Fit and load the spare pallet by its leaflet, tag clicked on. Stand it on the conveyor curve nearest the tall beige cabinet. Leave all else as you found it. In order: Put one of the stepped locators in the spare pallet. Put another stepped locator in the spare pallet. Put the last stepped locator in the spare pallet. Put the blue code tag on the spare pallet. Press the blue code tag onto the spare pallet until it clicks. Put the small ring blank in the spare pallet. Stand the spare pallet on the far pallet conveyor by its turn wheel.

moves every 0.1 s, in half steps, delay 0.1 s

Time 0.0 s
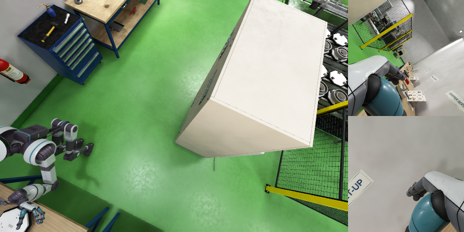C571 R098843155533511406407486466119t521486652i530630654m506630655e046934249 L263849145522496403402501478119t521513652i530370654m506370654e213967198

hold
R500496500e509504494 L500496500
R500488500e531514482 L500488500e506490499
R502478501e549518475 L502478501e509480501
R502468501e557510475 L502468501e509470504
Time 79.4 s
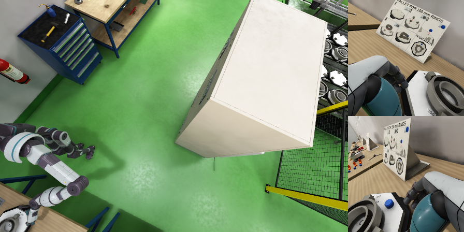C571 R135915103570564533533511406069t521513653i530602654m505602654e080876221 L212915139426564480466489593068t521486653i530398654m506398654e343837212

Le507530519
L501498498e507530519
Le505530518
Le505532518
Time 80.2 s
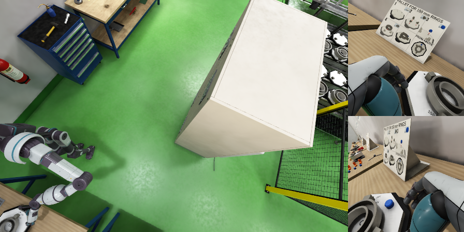C571 R135915103570564532533511406069t521513653i530602654m505602654e079876221 L212915139425564480466489593068t521486653i530398654m506398654e345849219

Le501532520
Le500532519
Le500532519
Le500536519
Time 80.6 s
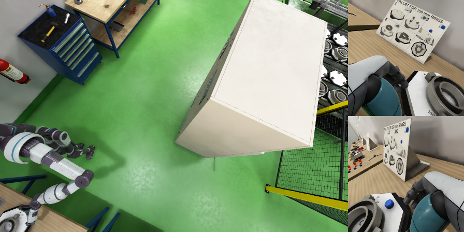C571 R135915103570564532533511406069t521513653i530602654m505602654e080876221 L212915139425564480466489593068t521486653i530398654m506398654e346855222

Le499536521
L500498500e498536522
Le495536523
Le495540523
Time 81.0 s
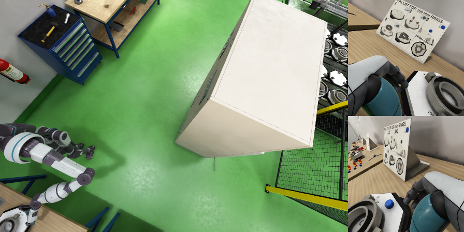C571 R135915103570564532533511406069t521513653i530602654m505602654e079876221 L212915139425564481466489593068t521486653i530398654m506398654e345863226

Le492542523
Le491544525
Le489544524
Le488546526
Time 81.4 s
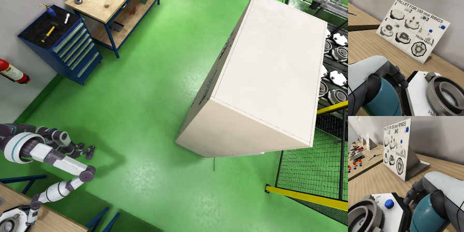C571 R135915103570564532533511406069t521513653i530602654m505602654e079876221 L212915139425564481466489593068t521486653i530398654m506398654e344871231

Le484550528
Le483552530
Le481554530
Le477554533
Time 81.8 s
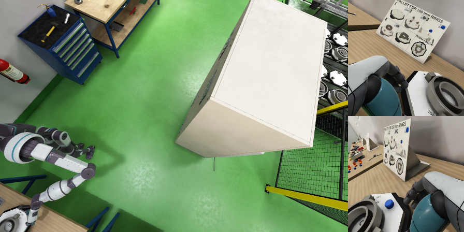C571 R135915103570564532533511406069t521513653i530602654m505602654e079876221 L212915139425564481466488593068t521486653i530398654m506398654e341880237

Le474556533
Le470558533
Le466562535
Le463560536
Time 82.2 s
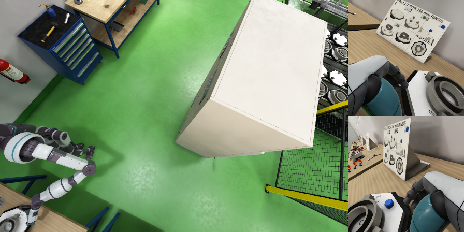C571 R135915103570564533533511406069t521513653i530602654m505602654e079876221 L212915139425564481466488593068t521486653i530398654m506398654e336892243

Le471542527
L500502500
hold
hold
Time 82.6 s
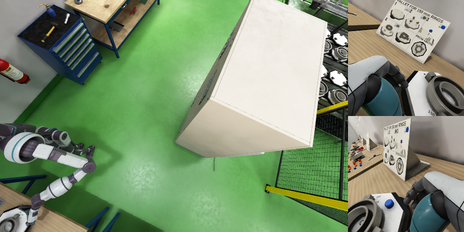C571 R135915103570564533533511406069t521513653i530602654m505602654e080876221 L212915139425564481466488593068t521486653i530398654m506398654e331900248

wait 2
L500500500498500499500t500501500i500499500m500501500
Lt500507501i498492501m500512497
L500500500t500516501i495486501m500536476
Lt500521500i493478499m501543453
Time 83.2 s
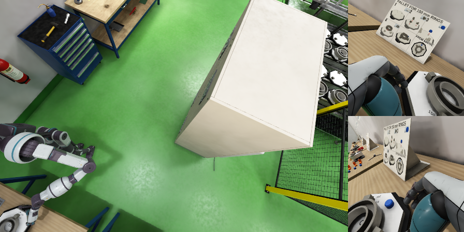C571 R135915103570564533534511406069t521513653i530602654m505602654e080876221 L212915139426564480466489593071t521491654i529392655m506406652e331900248

Lt501517499i494481498m503530448
Lt500512497m502512465
hold
Lt500503499m500501495
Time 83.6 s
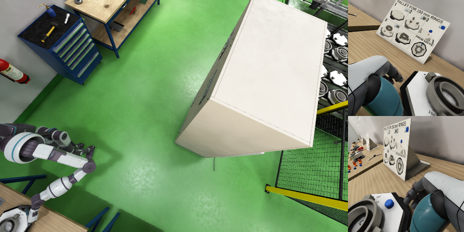C571 R135915103570564533534511406069t521513653i530602654m505602654e080876221 L212915139426564480466489593083t522512652i522372653m509445596e330900248

hold
hold
Rt500498500i499503501m500497499
Rt500491501i497511502m501480490
Rt500483501i494516501m502461470
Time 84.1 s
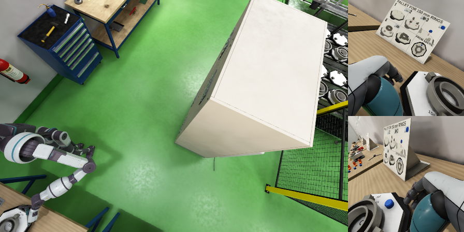C571 R135915103570564533533511406070t521512653i529605655m505600653e080876221 L212915139426564480466489593085t522514652i522372653m508446593e330900248

Rt500482500i493521498m502459452
Rt500482497i495514497m501475452
Ri497510497m500491473
Rm501497491
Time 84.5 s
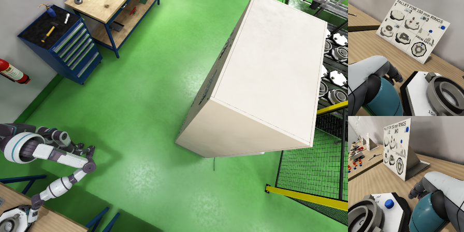C571 R135915103570564533533511406080t521490653i522627654m508555600e080876221 L212915139426564480466489593085t522514652i522372653m508446593e330900248

Rm501500496
Rm501500496
hold
hold
